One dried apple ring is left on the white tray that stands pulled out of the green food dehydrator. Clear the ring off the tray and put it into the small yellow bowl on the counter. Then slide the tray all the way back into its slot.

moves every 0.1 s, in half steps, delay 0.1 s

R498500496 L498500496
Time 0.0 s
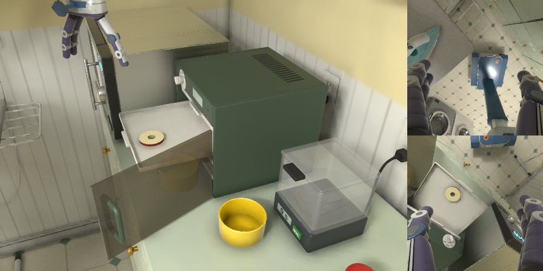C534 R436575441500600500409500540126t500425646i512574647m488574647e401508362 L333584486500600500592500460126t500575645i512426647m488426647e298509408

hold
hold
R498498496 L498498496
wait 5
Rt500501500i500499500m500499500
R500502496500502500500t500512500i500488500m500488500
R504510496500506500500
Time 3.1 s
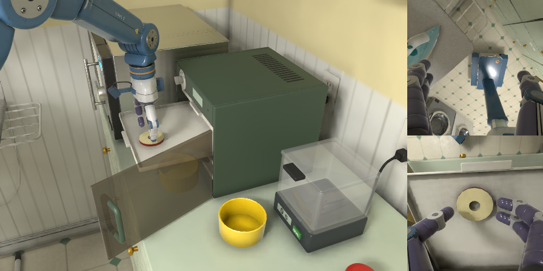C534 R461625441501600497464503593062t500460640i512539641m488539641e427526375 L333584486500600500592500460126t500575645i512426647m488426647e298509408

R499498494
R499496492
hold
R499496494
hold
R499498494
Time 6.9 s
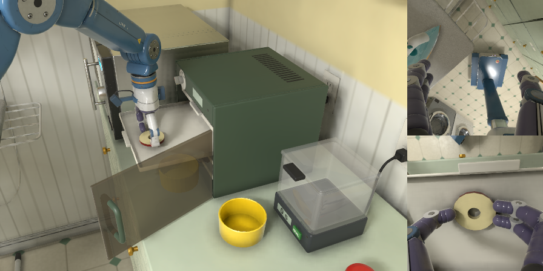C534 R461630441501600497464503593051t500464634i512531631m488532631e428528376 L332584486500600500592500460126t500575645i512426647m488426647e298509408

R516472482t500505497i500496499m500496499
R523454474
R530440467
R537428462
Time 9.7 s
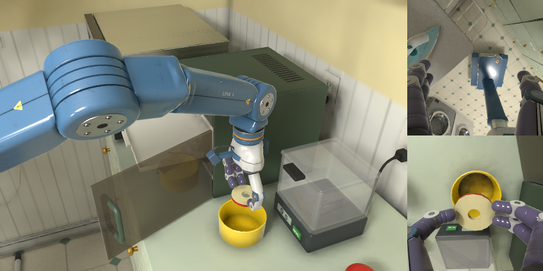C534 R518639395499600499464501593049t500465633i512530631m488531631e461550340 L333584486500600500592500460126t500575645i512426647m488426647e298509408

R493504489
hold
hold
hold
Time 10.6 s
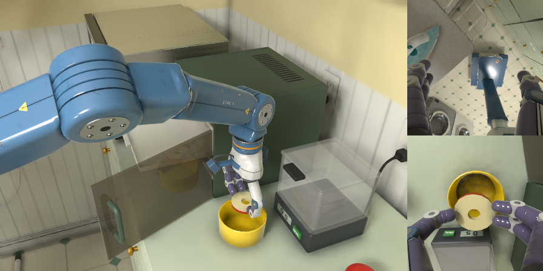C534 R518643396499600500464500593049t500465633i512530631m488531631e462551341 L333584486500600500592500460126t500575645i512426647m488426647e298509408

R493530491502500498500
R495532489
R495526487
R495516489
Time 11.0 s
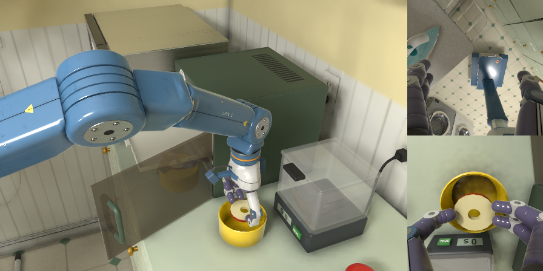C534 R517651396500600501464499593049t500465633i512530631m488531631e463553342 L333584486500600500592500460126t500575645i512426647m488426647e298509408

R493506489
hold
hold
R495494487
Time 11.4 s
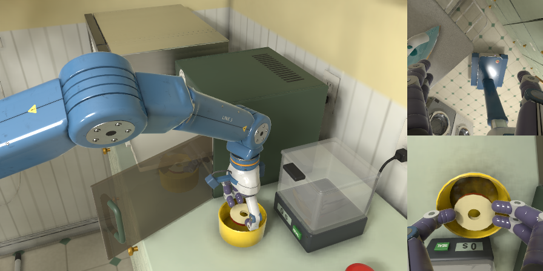C534 R517653396500600501463499593049t500465633i512530631m488531631e463554343 L333584486500600500592500460126t500575645i512426647m488426647e298509408

hold
R495492487498502500500t500502499i500499500m500499500
R495488487496502502500t500501500i500499500m500499500
R495480489t500497503i500502500m500502502
R495472489t500497504i500504502m500504504
R495460487i500506504m500504504
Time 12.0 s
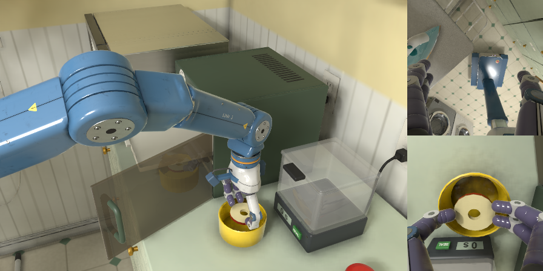C534 R517651396500600499464500593049t500464633i512530631m488532631e463554344 L333584486499600500592500460126t500575645i512426647m488426647e298509408

R496452485t500501499i500505504
R495458487
R495476487
hold
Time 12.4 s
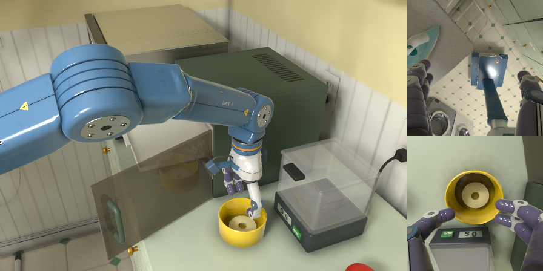C534 R517643396500600500464500593055t500463635i512536635m488536635e462551341 L333584486499600500592500460126t500575645i512426647m488426647e298509408

hold
hold
R493496487
R493494487t500503498i500493496m500494496
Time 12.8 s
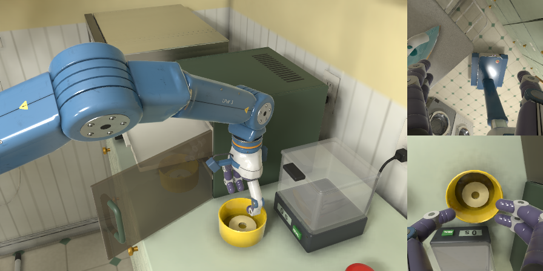C534 R518643396500600499464500593055t500464634i512536635m488536635e462551341 L333584486499600500592500460126t500575645i512426647m488426647e298509408

R495488487t500512496i500487496m500488496
R495478487m500488496
R493462487500502498500i500491498m500491498
R493444487i500494499m500489499
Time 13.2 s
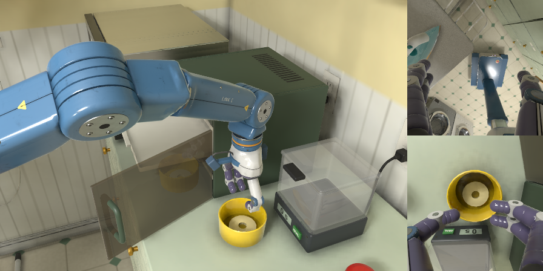C534 R518641396500600499464500593037t500473631i512526631m488527631e461550341 L333584486499600500592500460126t500575645i512426647m488426647e298509408

R494426485500502498500t500507500i500494500m500495500
R495408487500502496500t500506500i500495500m500495500
R493400487500502496500t500503500i500495500m500497500
R493396489t500502500
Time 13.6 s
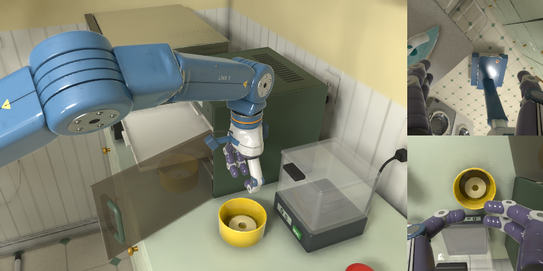C534 R517626396502600501464500593022t500480630i512519631m488518631e459545336 L333584486499600500592500460126t500575645i512426647m488426647e298509408

R491396491500500498500t500502500
R485398494500500496500t500500499m500498500
R468404500500502496500t500504497i500495498m500495498
R449414508502502496500t500502499i500498500m500499500
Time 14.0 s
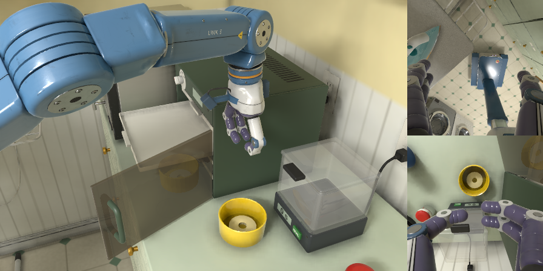C534 R516603397506600502464500593017t500482630i512516631m488516631e455537333 L333584486499600500592500460126t500575645i512426647m488426647e299509408

R431436518502500496500t500505498i500496498m500497498
R416456529500500496500t500500501i500502501m500502501
R408478534500502496500
R403492535502502498500
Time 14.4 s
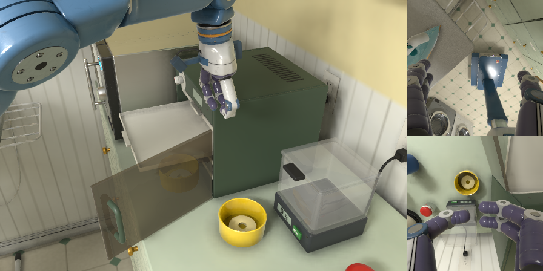C534 R503588403510599503464501593011t500485628i512513629m488513629e447527331 L333584486499600500592500460126t500575645i512426647m488426647e299509408

R405500535500500500500t500499501
R405502537498500500500
R403502539498500500500
R403502539
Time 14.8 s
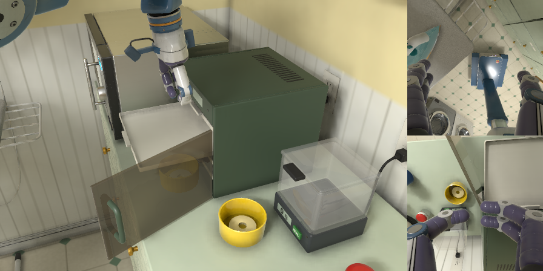C534 R482587412513599502464502593015t500483629i512515631m488515631e436517334 L333584486499600500592500460126t500575645i512426647m488426647e299509408

R403508539500500500500
R405516537502500498500
R409534536506500497500
R418550533509500495500
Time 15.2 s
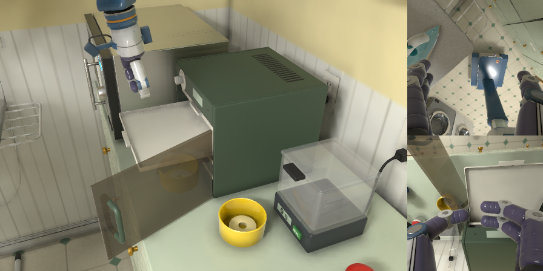C534 R461589422515599501465504593015t500483630i512515631m488515631e419509344 L333584486499600500592500460126t500575645i512426647m488426647e299509408

R431568526509498495500
R443582522508498497500
R456594517506500497500
R468596512504500498500
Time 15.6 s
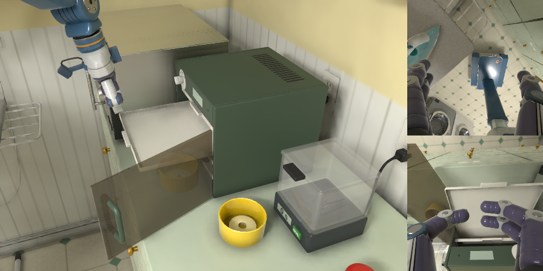C534 R446603428520598506464501593015t500483630i512515631m488515631e405506354 L332584486499600500592500460126t500575645i512426647m488426647e299509408

R473596509504498498500
R473590507504498498500
R475574505
R481556504502500498500
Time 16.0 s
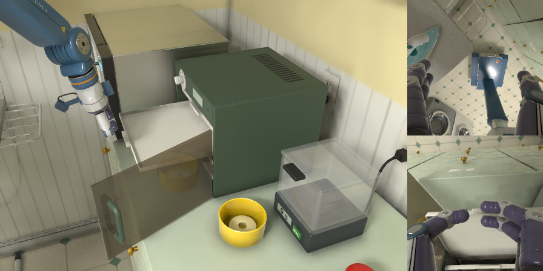C534 R440624431522597508464501593015t500483630i512515631m488515631e399511368 L333584486499600500592500460126t500575645i512426647m488426647e298509408

R488538503
R492522501
R494510497
hold
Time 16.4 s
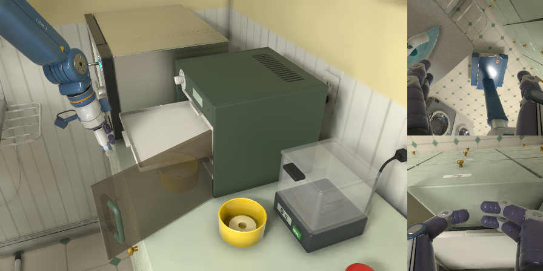C534 R437633432523597508465501594015t500483630i512515631m488515631e397515375 L333584486500600500592500460126t500575645i512426647m488426647e298509408

hold
hold
hold
hold
R498498500
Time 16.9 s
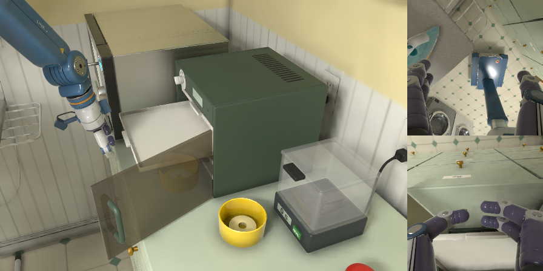C534 R437634432523597508465500594015t500483630i512515631m488515631e397515375 L333584486500600500592500460126t500575645i512426647m488426647e298509408

hold
hold
hold
R502496498
R510496501
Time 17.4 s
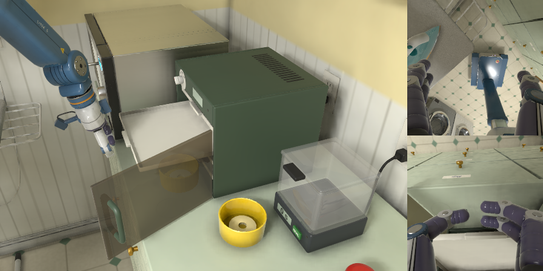C534 R437634433523597508465500594015t500483630i512515631m488515631e397515376 L333584486500600500592500460126t500575645i512426647m488426647e298509408

R521498507502500498500
R533500510
R545500513500498496500
R556498519
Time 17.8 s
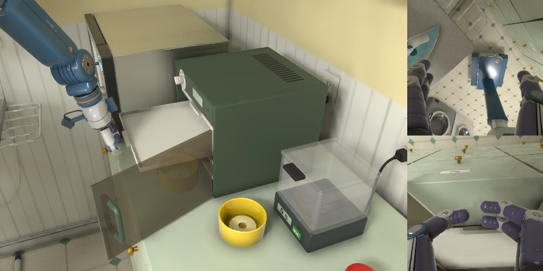C534 R442634435524597509464500593015t500483630i512515631m488515631e403516375 L332584486500600500592500460126t500575645i512426647m488426647e298509408

R564498522503500494500
R568498520
R570498520503500494500m500501500
R568498522503500494500
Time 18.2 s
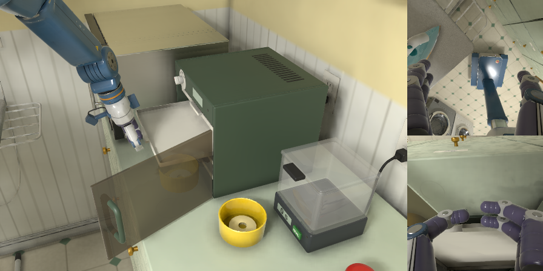C534 R455634440526596510464500593015t500483630i512515631m488515631e416520375 L333584486500600500592500460126t500575645i512426647m488426647e298509408

R568496522501500494500
R568496520501500494500
R566498520503502494500
R560498517503502494500
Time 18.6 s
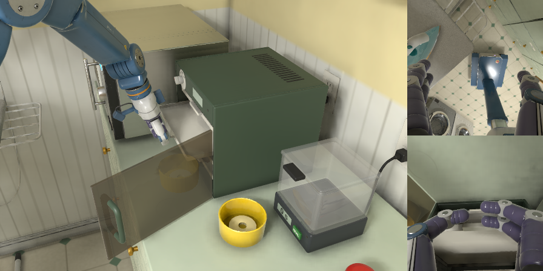C534 R471634446528595511463500593015t500483630i512515631m488516631e426526376 L333584486500600500592500460126t500575645i512426647m488426647e298509408

R549498512501500494500
R537498508
R526498503502500496500
R514498500m500499500
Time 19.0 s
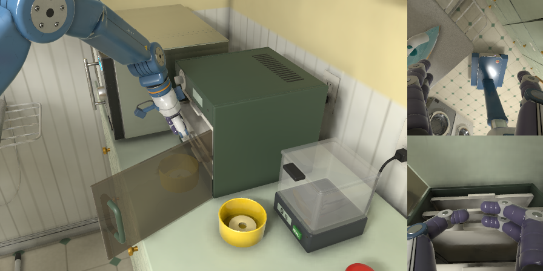C534 R482634450531594512463500593015t500483630i512515631m488516631e431532378 L333584486500600500592500460126t500575645i512426647m488426647e298509408

R506496497
hold
hold
hold
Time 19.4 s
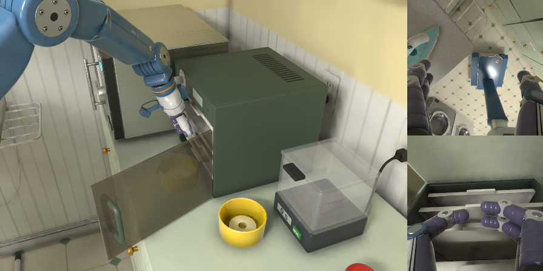C534 R484634451531594513463500593015t500483630i512515631m488516631e432533379 L333584486500600500592500460126t500575645i512426647m488426647e298509408

R501498494
R503498494
R505498495
R507498495
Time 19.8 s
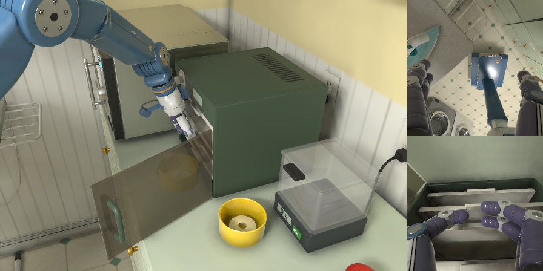C534 R485634451532594513463499593015t500483630i512515631m488515631e432533379 L333584486500600500592500460126t500575645i512426647m488426647e298509408

R507498495
R505498495
R505498495
R505498495
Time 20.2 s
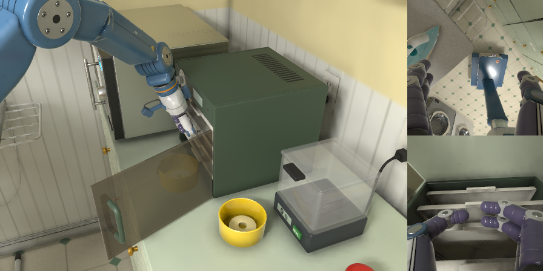C534 R486634452532594513463499593015t500483630i512515631m488515631e432534379 L333584486500600500592500460126t500575645i512426647m488426647e298509408

R505498495498502500500
R505498495
R505498495
R507498495
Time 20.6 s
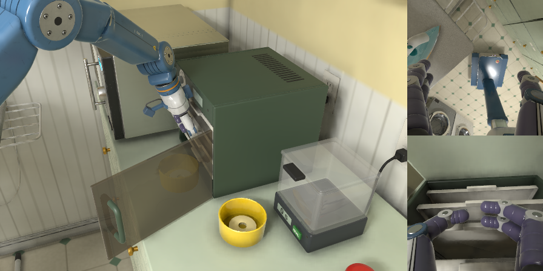C534 R487634452531594512464500593015t500483630i512515631m488515630e433535380 L333584486500600500592500460126t500575645i512426647m488426647e298509408

R499498492m500501501 L499500494
L500500496
hold
hold
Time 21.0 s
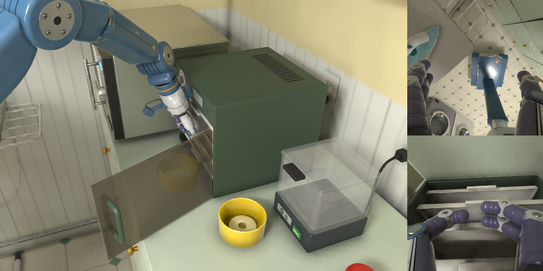C534 R487634452532594512464500593015t500483630i512515631m488516631e433535379 L332585486500600500592500460126t500575645i512426647m488426647e298509408

hold
hold
R493498491t500491500i500510500m500510500
R485498488t500482503i500522507m500525506
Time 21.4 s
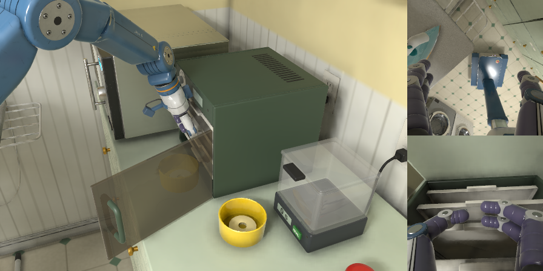C534 R487634452532594512464500593015t500483630i512515631m488516631e433535379 L332585486500600500592500460126t500575645i512426647m488426647e298509408

R472496483500500498500t500478511i500528515m500530514
R456492477t500468515i500535514m500535514
R445482473t500464512i500539508m500537508
R441472471t500468506i500526503m500524504
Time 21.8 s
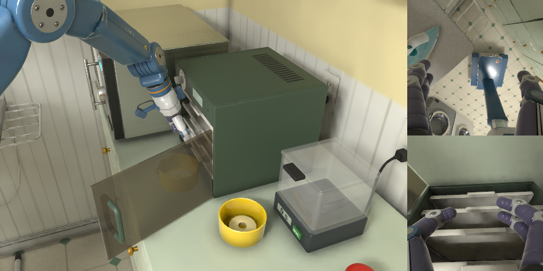C534 R481634450532594513463500593069t500459640i512544644m488546644e430531378 L333585486499600500592500460126t500575645i512426647m488426647e298509408

R441464471t500480501
R445460473t500489499i500507500m500506500
R452462476
R460468479
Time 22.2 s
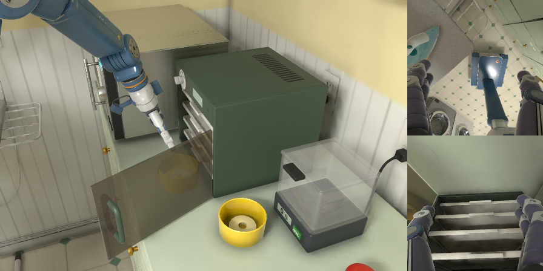C534 R468627445533594513464500593126t500427646i512571647m488572647e421521373 L333585486499600500592500460126t500575645i512426647m488426647e298509408

R474478485
R485486488
hold
hold
